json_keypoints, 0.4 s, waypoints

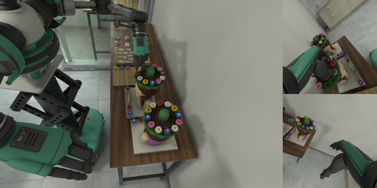R 367 -461 454, 0 0 -100, 100 0 0, 96, tips 15 -12 123, 21 106 124, 4 106 125, -13 107 122, -28 104 102. L 495 42 313, -1 -1 -100, -23 97 -1, 21, tips 15 -22 124, 15 -72 125, 6 -44 71, -10 -40 62, -22 -40 56. Base. Camera 510 -557 814, 4 63 -77, 99 6 10
{"right": {"points": [367.3, -461.4, 574.3, 309.3, -461.2, 454.3, 425.3, -461.1, 454.3], "thumb": [15.0, -12.0, 123.1], "index": [21.1, 105.6, 124.2], "middle": [4.0, 106.3, 125.3], "ring": [-12.5, 106.7, 121.6], "little": [-28.2, 104.4, 102.2]}, "left": {"points": [495.6, 42.7, 433.5, 490.2, 62.1, 313.4, 499.6, 21.8, 313.6], "thumb": [15.1, -21.6, 124.1], "index": [14.9, -72.3, 125.4], "middle": [6.1, -43.6, 71.2], "ring": [-10.1, -40.2, 61.9], "little": [-22.0, -40.0, 55.9]}, "base": [0.0, 0.0, 0.000]}

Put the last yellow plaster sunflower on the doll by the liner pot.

{"right": {"points": [367.4, -461.6, 574.3, 309.4, -461.5, 454.3, 425.4, -461.4, 454.3]}, "left": {"points": [408.7, 170.8, 369.0, 397.6, 188.1, 248.9, 418.5, 152.3, 249.0], "thumb": [15.2, -21.7, 124.1], "index": [14.9, -72.1, 125.3], "middle": [5.9, -43.6, 73.8], "ring": [-10.1, -40.2, 65.4], "little": [-21.5, -38.8, 60.0]}, "base": [0.0, -0.2, 0.000]}
